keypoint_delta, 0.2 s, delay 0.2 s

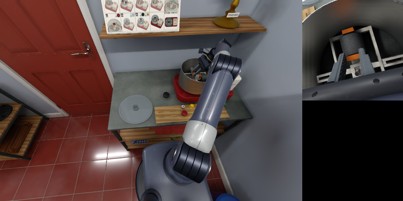R 311 575 643, -51 86 -4, -8 0 100, 27. Base. Camera 773, 0 82 57, 100 0 0

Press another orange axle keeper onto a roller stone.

R500510500500500512502500490
